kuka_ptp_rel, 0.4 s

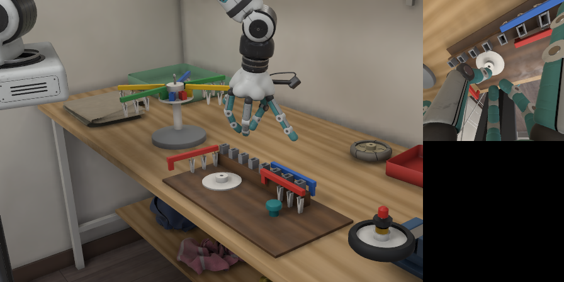R joints 22 41 99 10 48 128, 557 -163 943, -7 17 -98, -93 -38 0, 19, tips 0 -18 146, 111 -36 131, 10 14 146, -10 14 146, -113 -36 129. Torso joints 770. Base. Camera 73 -1281 1387, 31 88 -36, 94 -35 -5

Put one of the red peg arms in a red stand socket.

PTP_REL {A1 6.55, A2 11.81, A3 -13.68, A4 1.82, A5 3.51, A6 1.36}
